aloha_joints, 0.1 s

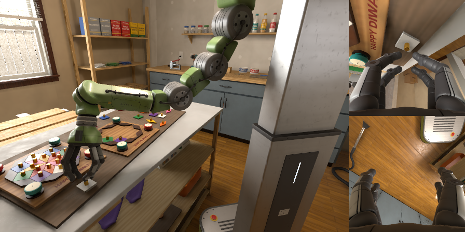R joints 44 -39 84 72 106 164 -28, 314 -424 148, 0 0 -100, 0 100 0, 126, tips 18 -74 147, 18 74 147, -18 74 147, -18 -74 147. L joints 99 27 13 63 117 110 120, -123 735 63, -49 11 -86, -22 -98 0, 21, tips 19 19 146, 18 -18 146, -18 -18 147, -18 18 146. Torso joints 764. Base. Camera -613 558 442, 91 -19 -37, -20 -98 2
[1.726, 0.467, 0.218, 1.095, 2.037, 1.913, 2.100, 0.17, 0.019, 0.019, 0.146, 0.018, -0.018, 0.146, -0.018, -0.018, 0.147, -0.018, 0.018, 0.146, 0.772, -0.674, 1.472, 1.262, 1.846, 2.861, -0.496, 1.00, 0.018, -0.074, 0.147, 0.018, 0.074, 0.147, -0.018, 0.074, 0.147, -0.018, -0.074, 0.147, 0.764, 0.000, 0.000, 0.000]

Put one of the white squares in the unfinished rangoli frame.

[1.725, 0.479, 0.191, 1.073, 2.055, 1.872, 2.145, 0.16, 0.019, 0.019, 0.147, 0.018, -0.018, 0.146, -0.018, -0.018, 0.147, -0.018, 0.018, 0.146, 0.772, -0.674, 1.472, 1.262, 1.846, 2.861, -0.496, 1.00, 0.018, -0.074, 0.147, 0.018, 0.074, 0.147, -0.018, 0.074, 0.147, -0.018, -0.074, 0.147, 0.764, 0.000, 0.000, 0.000]
